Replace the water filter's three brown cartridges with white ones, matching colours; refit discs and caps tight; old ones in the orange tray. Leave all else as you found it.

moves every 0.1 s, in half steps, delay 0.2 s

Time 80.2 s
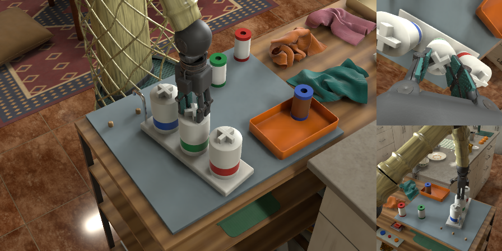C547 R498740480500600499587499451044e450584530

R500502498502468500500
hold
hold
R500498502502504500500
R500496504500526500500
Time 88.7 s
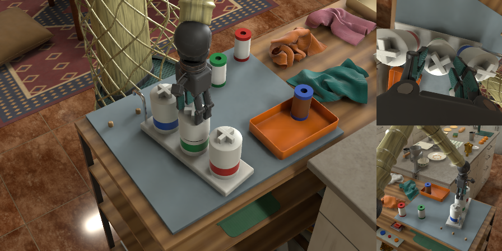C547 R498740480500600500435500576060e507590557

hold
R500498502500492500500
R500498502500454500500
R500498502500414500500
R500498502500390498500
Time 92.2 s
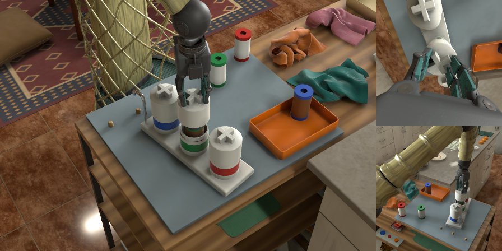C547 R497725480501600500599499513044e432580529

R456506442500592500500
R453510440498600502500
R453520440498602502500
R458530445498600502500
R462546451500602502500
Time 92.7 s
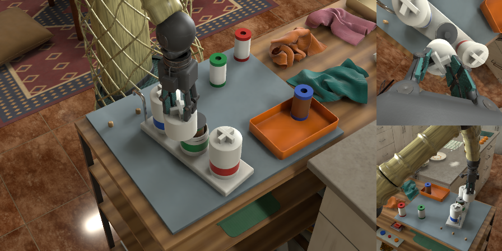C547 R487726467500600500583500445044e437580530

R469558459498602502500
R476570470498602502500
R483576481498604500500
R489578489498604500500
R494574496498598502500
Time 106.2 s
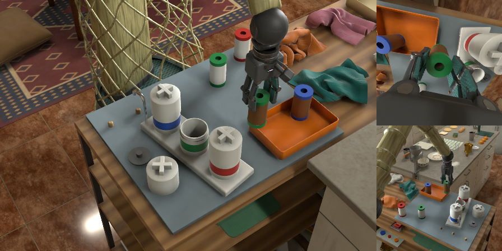C547 R545737488499600500410500456051e509589560

R597520516500520498500
R585520513498518498500
R557518511498512498500
R530516506500506500500
R508514503
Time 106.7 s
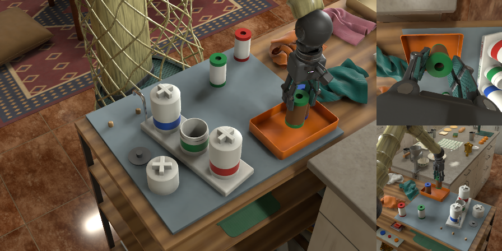C547 R571743492500600500404500473051e524604568

R502512500
hold
hold
hold
hold
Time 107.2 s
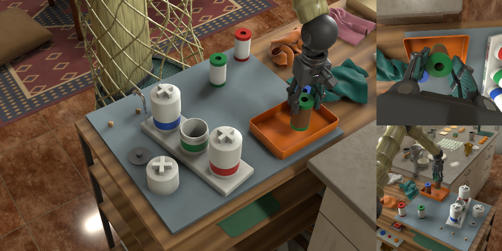C547 R573746492500600500403500475051e526609569

R500508500
R504518500e508518501
R508530501e510528501
R510534501
R506536500
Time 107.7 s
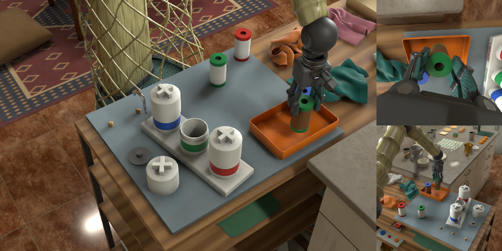C547 R574750492499600500403500475051e527612569

R500534500
R500524500
R500516502
hold
hold
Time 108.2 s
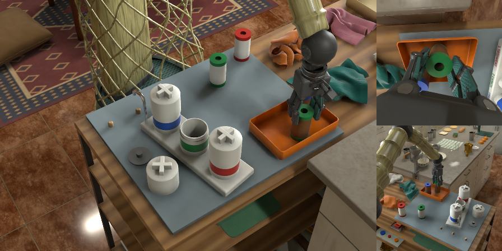C547 R574758492499600500403500475051e528619567

hold
hold
R500500500500500500515
hold
hold
hold
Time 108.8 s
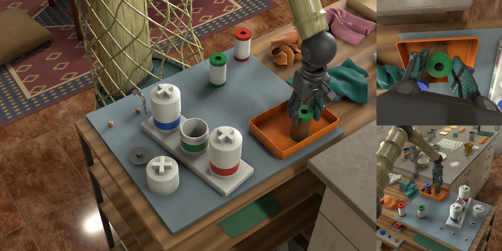C547 R574758492499600500403500475061e528619567

R500488500
R500472500
R498460504
R493460509500498500500
R482466521500494500503
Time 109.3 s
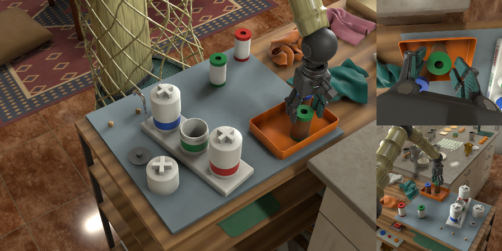C547 R574755492500600500403500475066e528617567

R463472539500490500500
R443476560500484500506
R428480575500482500500
R423486580500480500504e477424518
R421490580502480500500e475432516
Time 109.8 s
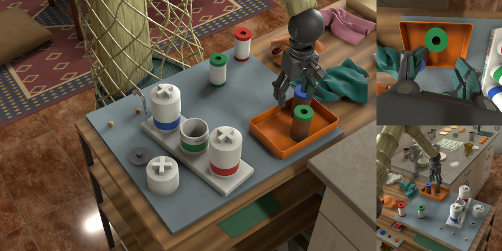C547 R565747502500600500406500466072e525602571

R421494580502480502503e469438508
R421496580502480502500e466444503
R421496582502480502500
R421496582502480500500
R421498580502480500500
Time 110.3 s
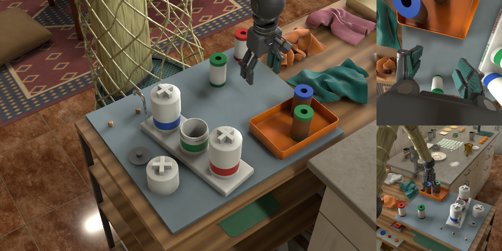C547 R544745524500600500414500449079e517583574

R421500582502480502500
R426502576500482502500
R436504569500484500500
R450508554502486500500
R467512532502492500500
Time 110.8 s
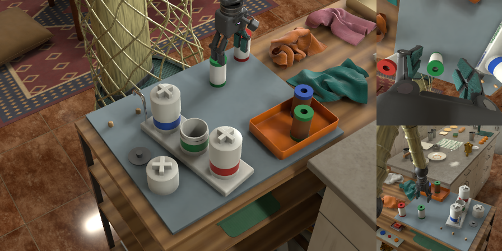C547 R523745545500600499425500434079e507572572

R485514515502496502500
R496514506
R502510502
hold
hold
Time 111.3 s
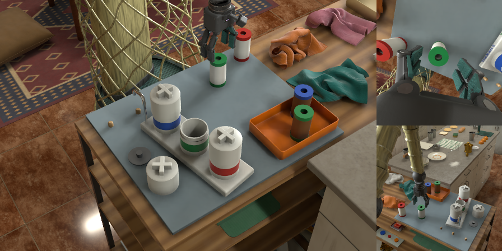C547 R517748551500600500429500430080e504573569

hold
hold
R500512500500500500495
R500526500500500500490
R500538500
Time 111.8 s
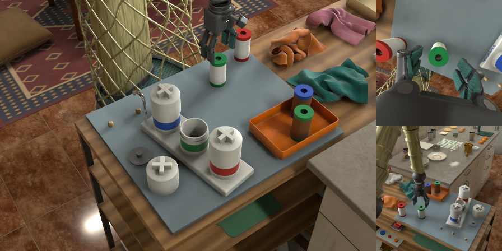C547 R517749551500600500429500430079e505573568

R502542500
R502536502
R500522502
R500510500
hold
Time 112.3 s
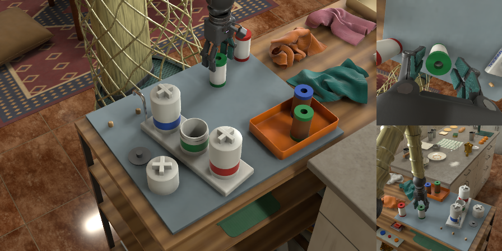C547 R517758551499600501429500430070e507581564

hold
R500498502500500500474
hold
hold
hold
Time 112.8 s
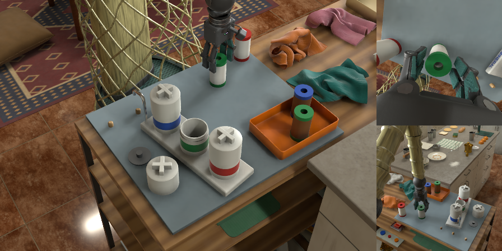C547 R517759551499600500429500430056e508582563

hold
hold
R502484500
R500468498
R499464492
R493468483
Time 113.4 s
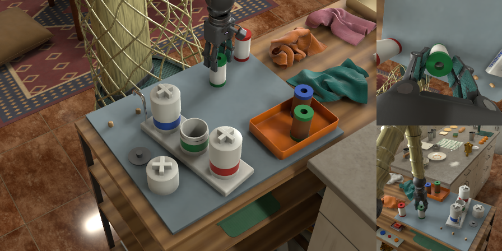C547 R517758551499600500429500430051e507581564

R487468459
R481466434
R478464416
R475464406
R473464404
